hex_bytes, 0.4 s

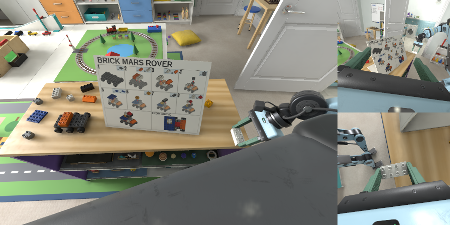R 265 464 218, -50 86 -2, -3 1 100, 62. L -397 204 151, 83 7 55, 55 10 -83, 110. Base. Camera 545, 0 82 57, 100 0 0

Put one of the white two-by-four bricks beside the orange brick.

7FB7FF7FC8008008008538008008008008008000008068297F1
